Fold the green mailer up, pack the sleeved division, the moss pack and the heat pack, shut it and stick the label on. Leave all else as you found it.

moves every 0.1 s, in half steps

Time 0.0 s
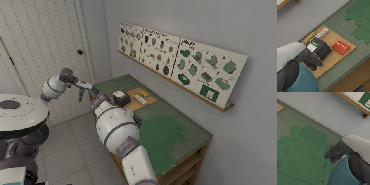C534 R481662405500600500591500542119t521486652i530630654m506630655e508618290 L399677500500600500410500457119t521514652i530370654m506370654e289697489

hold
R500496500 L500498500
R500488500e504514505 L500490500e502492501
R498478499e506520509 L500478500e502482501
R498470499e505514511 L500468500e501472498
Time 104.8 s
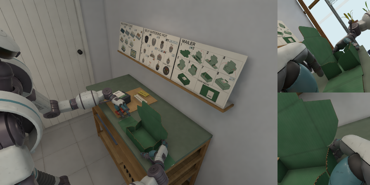C534 R521709406456553573583492556119t519483648i530641645m506637653e441686273 L473705480550576459442565549039t522483653i521401655m509446593e332685474

L513508487520500525500
L516508482527500529500
L515510481525500528500
L514512483521498526500t500501500
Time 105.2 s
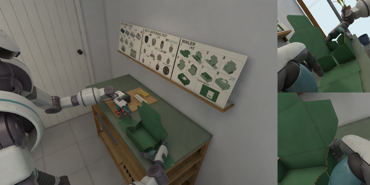C534 R521709406456553573583492556119t519483648i530641645m506637653e441686273 L475707478534589472432545558039t521482653i521401655m509446593e334680482

L515512481519498522500
L515510481514500516500t501502500
L515508481506500509500
L513506484502500504500
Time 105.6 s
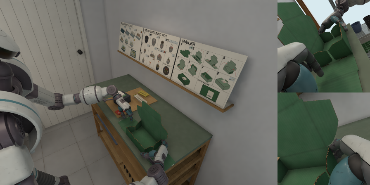C534 R521709406456553573583492556119t519483648i530641645m506637653e441686273 L477709475523596482426529561041t520484653i521401655m509446593e339677486

L511506483
L509506487
L506506490t502497501
Lt503495501
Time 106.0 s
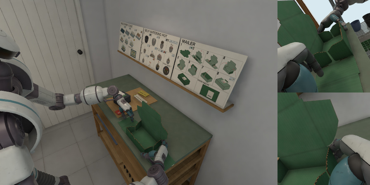C534 R521709406456553573583491556119t519483648i530641645m506637653e441686273 L479709473521596483426527562045t520489653i521401655m509446593e341677486

Lt503493501
Lt504491501
Lt504490500
Lt504490500
L503506492t504489500
Rt501519504i500498501 L504504491t504489499
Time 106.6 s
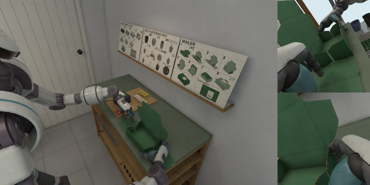C534 R521709406456553573583492556119t519483648i529641645m506637653e441686273 L479708473521596483426527562044t520487654i521401655m509446593e341677486

L505502492t504488499
L505500492t505487499
L504496493t505486499
L502490494t505485499
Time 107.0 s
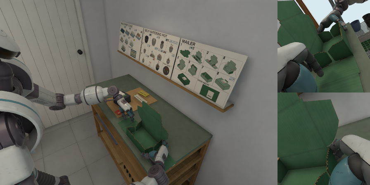C534 R522709405456553573583492556119t518483648i529641644m505637653e441686273 L479708472521596483426527562044t521488653i521401655m509446593e341677486

L502486494t505484499
L503484492
Rt503518504 L504488493t505483499
L504490493t505483498
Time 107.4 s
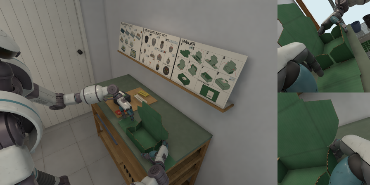C534 R522709405456553573583492556119t518483648i529641644m505637653e441686273 L479705472522596483426528562043t521487653i521401655m509446593e341676487

Lt504482498
Lt504482498
Lt504482498
hold
L505498492t504482498
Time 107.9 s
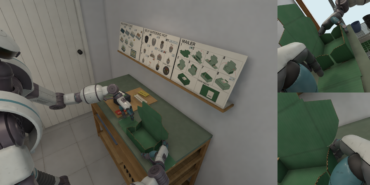C534 R522709405456553573583492556119t518483648i529641644m505637653e441686273 L479705472521596483426527562042t521485653i521401655m509446593e341676487

L508486488t504482498
L514472483t505481498
L518466476t505481498
L521468471
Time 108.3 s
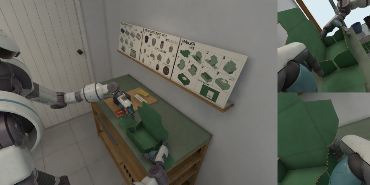C534 R522709405456553573583491556119t518483648i529641644m505637653e441686273 L481699470521596483426527562042t521485653i521401655m509446593e343675488

L519474470495500497500t504480498
L515480476493500493500
L498482499489500488500t504481498
L479486525483500482500
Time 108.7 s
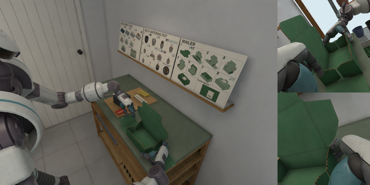C534 R522709405456553573583492556119t520483648i529641644m506637653e441686273 L482694468525595480427532561025t525468652i521401655m509446593e344675488

L462498552477500476500t501498500
L452514564475500472500t497513502
L458544554475500469500t496516502
L471562538475500469500t497513501
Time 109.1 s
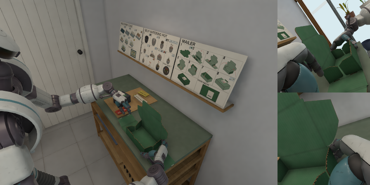C534 R521709406456553573583492556119t521483648i529641644m506636653e441686273 L474698478542584466436554554036t522479653i521401655m509446593e333679483

Rt498519504 L485562519479500477500
L495546508485500486500
L499526502494500494500
hold
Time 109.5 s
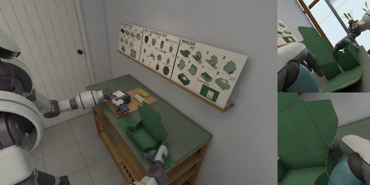C534 R521709406456553573583492556119t521483648i529641644m506636653e441686273 L473706480549577459441564549039t522483653i521401655m509446593e332685475

hold
hold
L517492480
L535482461
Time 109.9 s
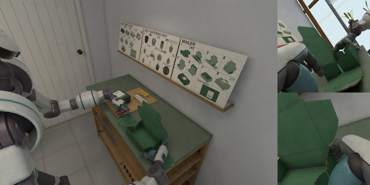C534 R521709406456553573583492556119t521483648i529641644m506637653e441686273 L475704477549577459441564549040t522483653i521401655m509446593e332685474

L539464451500502500500
L531452458
Rt497519504 L528442461
R500502500 L529444459502500501500
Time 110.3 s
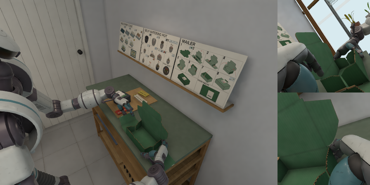C534 R521709406456553573583492556119t520483648i529641644m506637653e441686273 L482695469549577459441564550041t521484653i521401655m509446593e337685475

L531446456504502505500
L535450449507504507500t500498500
L538460444508506510500
L541470441510506511500t500497500
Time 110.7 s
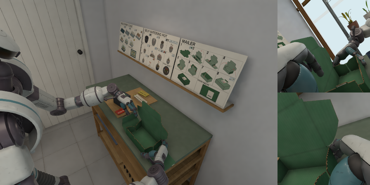C534 R521709406456553573583492556119t519483648i529641644m506637653e441686273 L489686458542582462439557555041t521485653i521401655m509446593e344683478

L540478442510508511500
L537488446509508508500
L530496457506506506500
L518500471503504502500
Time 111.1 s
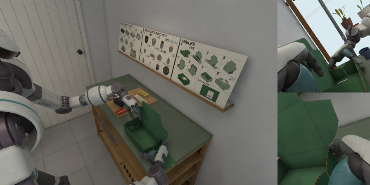C534 R521709406456553573583491556119t519483648i529641644m506637653e441686273 L495683449536587465439550561039t521483653i521401655m509446593e355680480

L509500487502502501500
hold
hold
Rt500519504m500482503
L497500505t501498500i500502500
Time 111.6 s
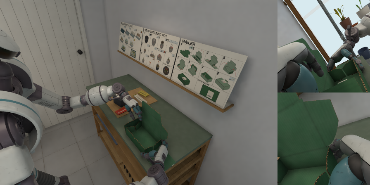C534 R521709406456553573583491556119t519483648i529641644m506637653e441686273 L496683448535587465439549562039t521483653i521401655m509446593e356680480

L477490533503500502500t501495500i500505500
L454480563506502506500t501492500i501508500
L440478583510502511500t501501500i501510500
L434488584511502512500t500501500i500501500
